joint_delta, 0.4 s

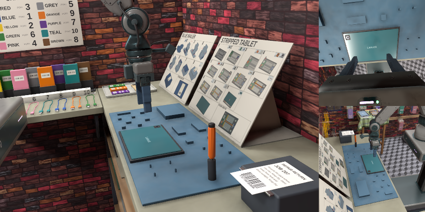R joints -35 36 -29 114 29 36 -15, 511 98 124, 0 0 -100, 5 -100 0, 80. Torso joints 572. Base. Camera 406 -747 359, 17 95 -28, 98 -19 -8

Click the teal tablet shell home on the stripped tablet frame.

R498497497499497504503500 B500500500
